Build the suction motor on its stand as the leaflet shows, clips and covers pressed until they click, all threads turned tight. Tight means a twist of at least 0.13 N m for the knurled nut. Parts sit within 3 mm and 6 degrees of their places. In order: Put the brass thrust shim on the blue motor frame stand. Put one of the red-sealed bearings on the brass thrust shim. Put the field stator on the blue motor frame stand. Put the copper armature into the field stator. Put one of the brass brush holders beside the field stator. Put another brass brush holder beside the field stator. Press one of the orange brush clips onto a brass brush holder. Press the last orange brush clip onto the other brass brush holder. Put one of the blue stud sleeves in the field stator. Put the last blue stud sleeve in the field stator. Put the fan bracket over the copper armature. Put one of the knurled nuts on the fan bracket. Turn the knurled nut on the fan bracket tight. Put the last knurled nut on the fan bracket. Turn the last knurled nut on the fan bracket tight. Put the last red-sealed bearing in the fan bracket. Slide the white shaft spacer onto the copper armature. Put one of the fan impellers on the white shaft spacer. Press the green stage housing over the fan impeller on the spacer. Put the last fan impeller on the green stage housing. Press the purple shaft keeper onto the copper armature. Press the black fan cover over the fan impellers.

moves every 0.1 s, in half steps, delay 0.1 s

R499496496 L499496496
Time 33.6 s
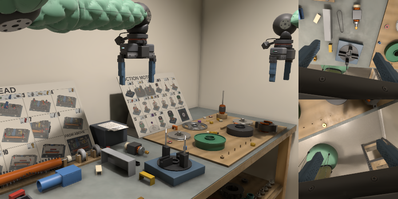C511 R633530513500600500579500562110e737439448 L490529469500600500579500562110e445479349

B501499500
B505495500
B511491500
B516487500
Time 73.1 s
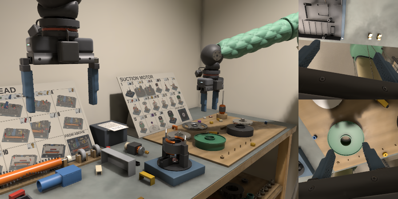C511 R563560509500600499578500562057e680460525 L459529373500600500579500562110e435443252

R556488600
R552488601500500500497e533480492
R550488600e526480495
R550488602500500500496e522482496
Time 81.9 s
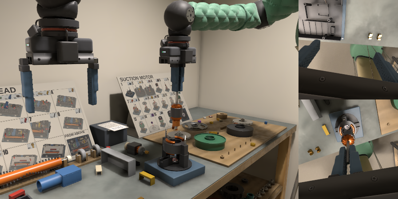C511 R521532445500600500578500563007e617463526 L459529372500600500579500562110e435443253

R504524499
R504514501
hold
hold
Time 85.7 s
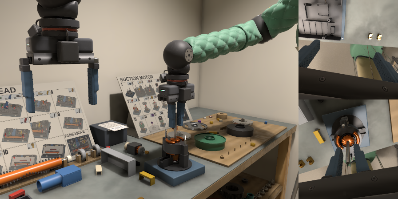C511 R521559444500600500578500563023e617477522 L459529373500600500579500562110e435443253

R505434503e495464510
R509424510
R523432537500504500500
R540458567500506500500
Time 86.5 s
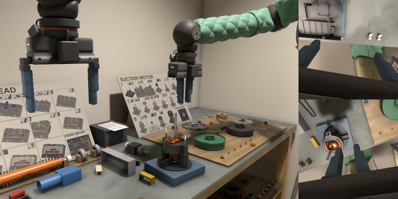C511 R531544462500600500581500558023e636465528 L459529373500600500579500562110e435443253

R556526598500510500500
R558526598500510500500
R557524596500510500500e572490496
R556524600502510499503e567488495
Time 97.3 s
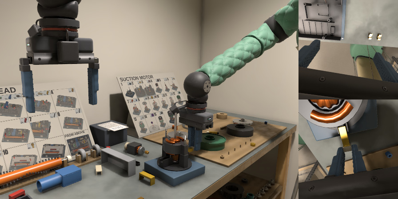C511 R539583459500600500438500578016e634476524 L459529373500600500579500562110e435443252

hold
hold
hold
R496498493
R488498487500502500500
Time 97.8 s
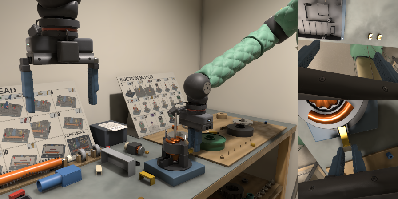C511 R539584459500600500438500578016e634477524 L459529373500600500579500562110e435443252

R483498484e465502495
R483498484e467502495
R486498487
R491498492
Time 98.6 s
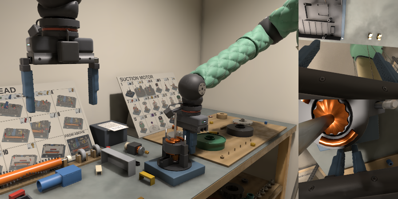C511 R534584455500600500438500579016e628478523 L459529373500600500579500562110e435443253

R502498499500500500511
hold
hold
hold
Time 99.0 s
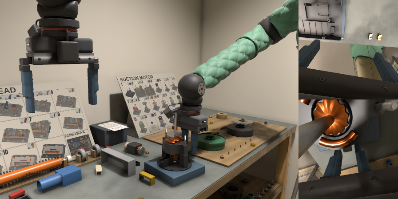C511 R534584455500600500438500579027e627478523 L459529372500600500579500562110e435443252

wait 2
R502482499
R502464501
R507448510500496500500
R513442523500488500500
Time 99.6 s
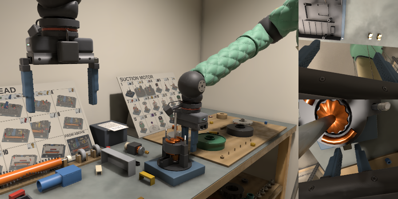C511 R534581455500600500438500579027e628477524 L459529373500600500579500562110e435443252

R521458544500464500500
R529480563500442500500e526442519
R535496577500432500500e530440518
R537502583500430500500
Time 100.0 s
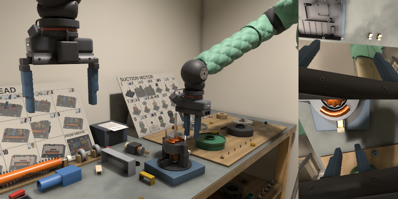C511 R538573464500600500421500561027e634466528 L459529373500600500579500562110e435443253

R537506585500430500500
R537506585500430500500
R537504585500430500500
R537504585500430500500e527458507
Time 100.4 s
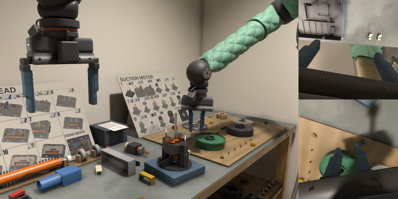C511 R545574482500600500401500515027e643456530 L459529373500600500579500562110e435443252

R538504587502428499500e523458506
R537506585502428499500e526474503
R538506587500428500500e541498498
R537506585500430500500e545504497
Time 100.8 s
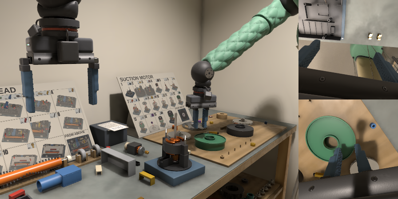C511 R552576500500600500407500464027e650448531 L459529373500600500579500562110e435443252

R540506586500428500500e533492499
R537504585500430500503e515486500
R536504587500430500500e513484500
R534506582500432500500e506490500
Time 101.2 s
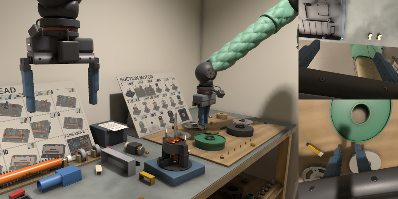C511 R559578519500600500437500423027e659446531 L459529373500600500579500562110e435443252

R534506580501432502500e508492500
R533506570501440502500
R524514547502460499500
R513520523502482499500
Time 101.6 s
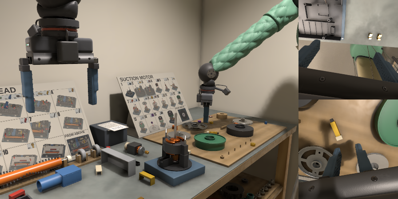C511 R566579535500600500479500402030e664443531 L459529373500600500579500562110e435442252

R504516507500494500500
R502504501500498500500
hold
hold
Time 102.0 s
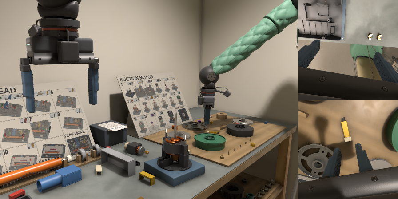C511 R567583538500600500487500401030e663445531 L459529373500600500579500562110e435442252

R503512497500504500500
R504528499500506500500
R504544499
R502546501501502502500e473528500
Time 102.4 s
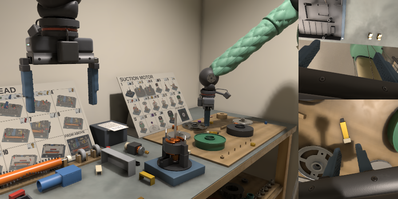C511 R567585538500600500486500401030e662447531 L459529372500600500579500562110e435442252

R502538499
R502526499
hold
hold
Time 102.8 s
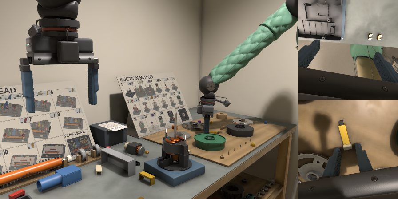C511 R567594538500600500485500401030e659451531 L459529373500600500579500562110e435443252

R504496499
R504498499500500500470
hold
hold
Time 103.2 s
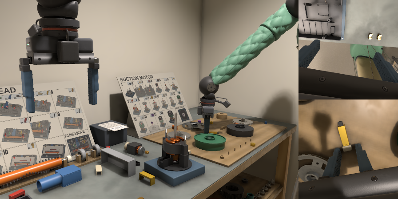C511 R567594538500600500485500401030e659451531 L459529372500600500579500562110e435442252

hold
hold
hold
R502480499
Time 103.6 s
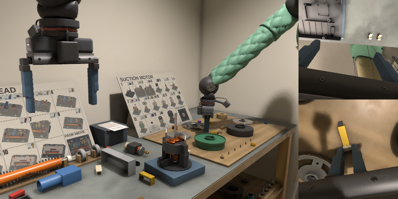C511 R567594538500600500485500401016e659451531 L459529373500600500579500562110e435443252

R501462496
R492442481500496500500
R483436463500492500500
R464436440500486500500e473470506
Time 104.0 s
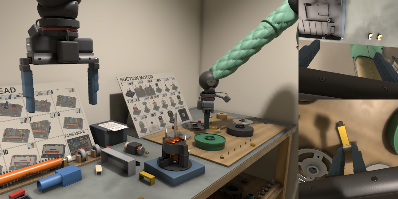C511 R566586536500600500487500401016e661448531 L459529373500600500579500562110e435442252

R453450418499482498500e456478507
R446454407499480498500e443486506
R445456405500480500500e441488505
R446454407500480500500e437486504
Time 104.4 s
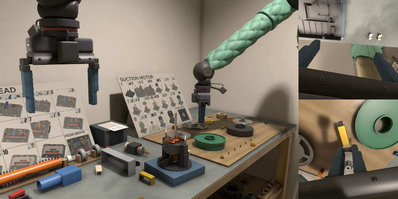C511 R556575519500600501499501400016e655442532 L459529373500600500579500562110e435443252

R448454407498480501500e436490502
R448456407498480501500e432486501
R446454407500480500500
R448456407500480500500
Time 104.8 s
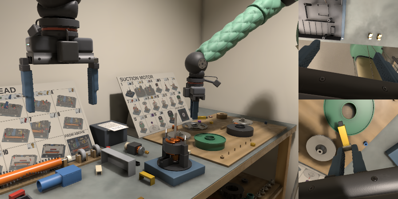C511 R544566500500600500514500401016e644438532 L459529373500600500579500562110e435442252

R445454405500480500500
R448456407500480500500
R448456407498480501500e411484488
R446454407498480501500e408482485
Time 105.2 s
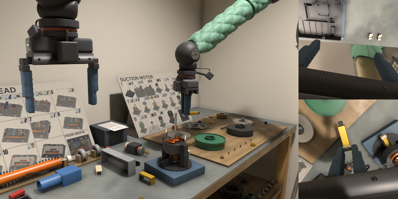C511 R532557480500600501528501404016e629435531 L459529373500600500579500562110e435442252

R448454409500480500500
R447452405500478500500
R447454405500478500500
R446454407498480501500
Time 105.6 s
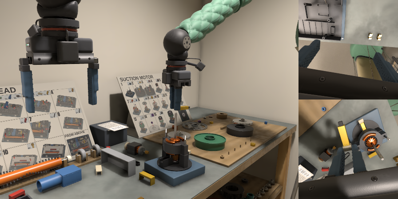C511 R521548460500600500542500409016e611431528 L459529373500600500579500562110e435443252

R446454407498480501500e405486465
R448456407500480500500
R448462409501480502500
R456496421500482500500
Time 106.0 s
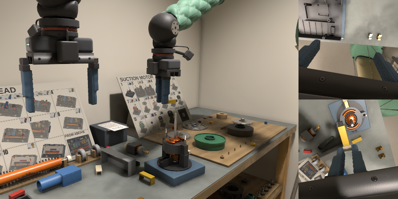C511 R509539441500600501555500417016e591427521 L459529373500600500579500562110e435443252

R465530435498486501500
R484566465498492501500
R497584488e470558482
R504594501501500502500e476566482
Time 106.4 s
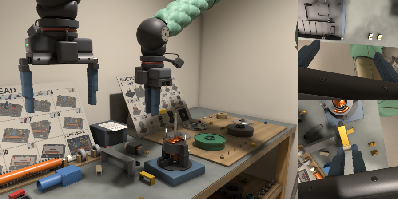C511 R502548430501600500562499422016e578433514 L459529372500600500579500562110e435443253

R504590501e480568483
R504584499e482566482
R501574498
R502556499
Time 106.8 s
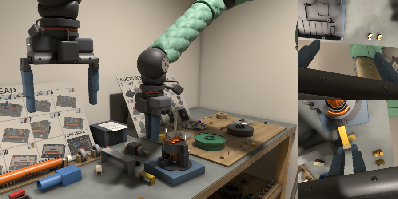C511 R502567430500600500562500422016e575446511 L459529373500600500579500562110e435443253

R502542501
R504532499
R504526499
R504516499
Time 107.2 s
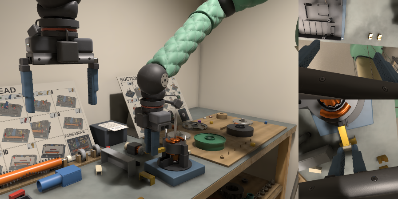C511 R502576430500600500562500422016e574453510 L459529372500600500579500562110e435443253

hold
hold
hold
R502506499
R502514499
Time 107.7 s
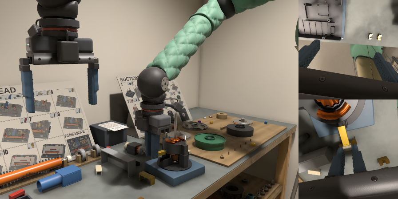C511 R502578430500600500562500422016e574455509 L459529373500600500579500562110e435443253

R502516501
R502512501
R502510501
R504508499
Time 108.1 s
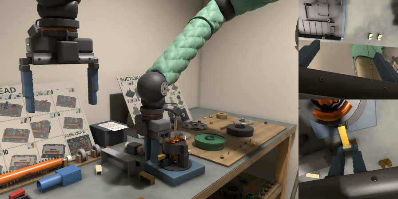C511 R502582430500600500562500422016e574457509 L459529373500600500579500562110e435443253

R504508499
R502508499
R502504499
hold
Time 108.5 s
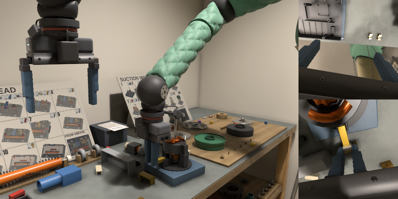C511 R502584430500600500562500422016e573459508 L459529373500600500579500562110e435443253

hold
R510498505
R518498511
R523498516
R523498514
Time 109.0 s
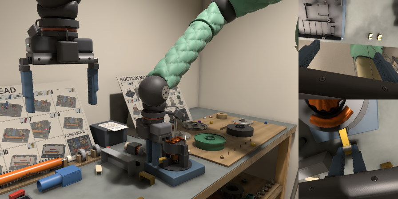C511 R504584431500600500562500422016e575459509 L459529373500600500579500562110e435443253

R518498511
R513498509
hold
hold
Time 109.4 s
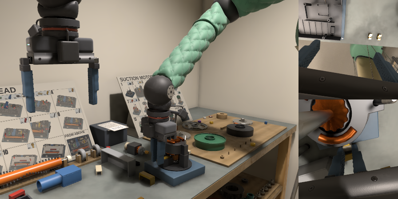C511 R507584434500600500562500422016e578458511 L459529373500600500579500562110e435443253

hold
R504496499500500500511
hold
hold
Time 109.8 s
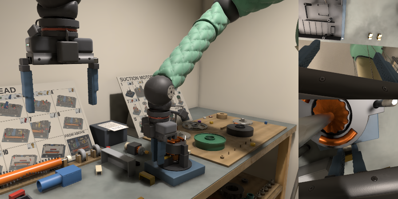C511 R507584434500600500562500421016e578458511 L459529372500600500579500562110e435443253

hold
hold
R502498499
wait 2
R504482499
R504462501
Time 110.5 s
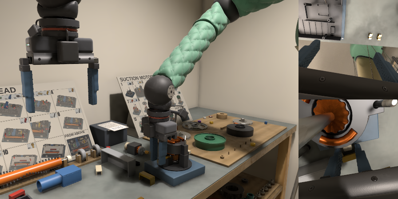C511 R507584434500600500562500421027e578458511 L459529373500600500579500562110e435443253

R502436501
R502420501
R504408501e503438512
R505406509500502500500e508434512
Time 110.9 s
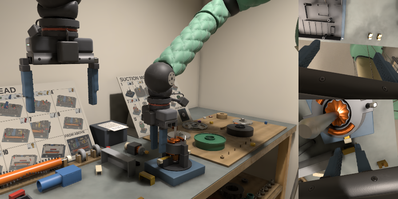C511 R507573434500600500562500421027e579450513 L459529373500600500579500562110e435443253

R508422529500518500500
R515450552499538498500
R521482573499556498500
R523502587499568498503
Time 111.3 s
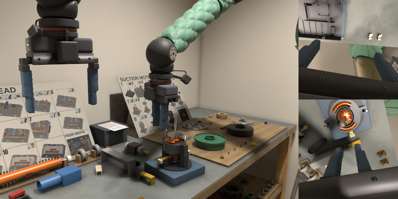C511 R509557440500600500551500414027e586439518 L459529372500600500579500562110e435443253

R525516595499572498500
R524518597499572498500
R523518595501570498500e558516519
R523518595501572498500
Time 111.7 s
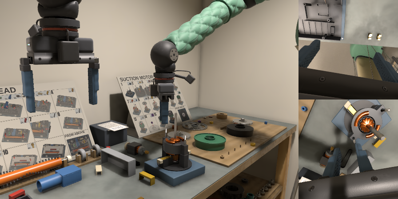C511 R513559459501600499502499400030e602443525 L459529373500600500579500562110e435443253

R523518595502572499500
R523518595500570500500
R525518599499572498503e548520509
R525520599499572498500
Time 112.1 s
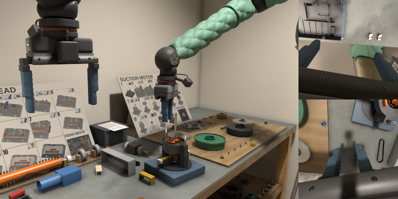C511 R517564480502600498452499412030e616446528 L459529372500600500579500562110e435443252

R523518595500572500500
R525518595500570500500
R524518597500572500500e536522502
R523518595498570501500e532518501
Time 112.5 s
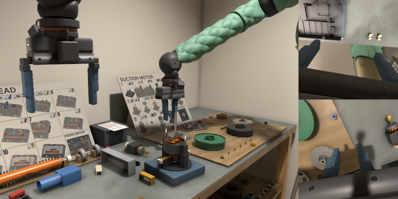C511 R522568501502600496414500449033e628450530 L459529373500600500579500562110e435443252

R522518598498572501500e529520500
R525518599500574500503e527524499
R522518598500572500500e516524497
R524520597498572501504e512526497
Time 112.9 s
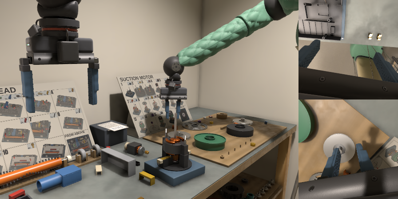C511 R526572521499600495400499499033e636453530 L459529373500600500579500562110e435443252

R524518597498572501500e512522497
R523518595500570500500e501524496
R522516589500566500500e496526495
R519516580500560500500e492524494
